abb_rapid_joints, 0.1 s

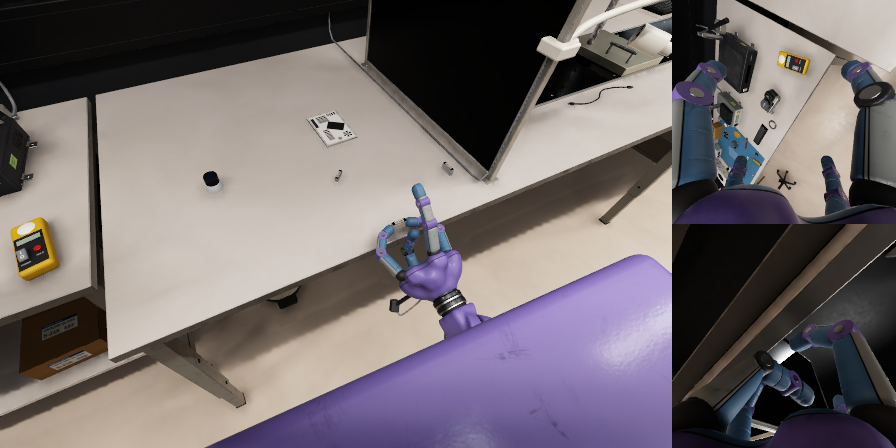R joints -48 24 123 -131 -30 163, 439 -321 28, 99 5 11, -11 -1 99, 84, tips 0 35 122, 25 -1 166, 0 138 162, -25 -1 166. L joints 24 117 134 -111 87 -88, 473 416 361, 53 19 -82, -18 -93 -33, 195, tips 0 110 179, 110 0 179, 0 -110 179, -110 0 179. Camera 89 -28 601, 56 -23 -80, -38 -93 0
T_ROB_R: MoveAbsJ [-47.8,24.0,122.8,-130.7,-29.6,163.3], vmax, fine, tool0;
T_ROB_R: g_MoveTo 83.8;
T_ROB_R: Set_thumb [0.0,34.6,121.7];
T_ROB_R: Set_index [24.9,-1.0,165.8];
T_ROB_R: Set_middle [0.0,138.0,161.6];
T_ROB_R: Set_ring [-24.7,-0.9,165.6];
T_ROB_L: MoveAbsJ [23.5,116.5,134.3,-110.9,86.6,-87.9], vmax, fine, tool0;
T_ROB_L: g_MoveTo 195.4;
T_ROB_L: Set_thumb [0.0,109.8,178.8];
T_ROB_L: Set_index [109.9,0.0,178.8];
T_ROB_L: Set_middle [0.0,-109.9,178.8];
T_ROB_L: Set_ring [-109.9,0.0,178.8];

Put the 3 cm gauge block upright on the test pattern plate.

T_ROB_R: MoveAbsJ [-47.6,23.7,122.1,-132.0,-29.8,164.6], vmax, fine, tool0;
T_ROB_R: g_MoveTo 83.7;
T_ROB_R: Set_thumb [0.0,34.5,121.6];
T_ROB_R: Set_index [18.0,-0.6,161.8];
T_ROB_R: Set_middle [0.0,139.2,160.8];
T_ROB_R: Set_ring [-18.0,-0.6,161.7];
T_ROB_L: MoveAbsJ [23.5,116.6,134.3,-110.8,86.5,-87.9], vmax, fine, tool0;
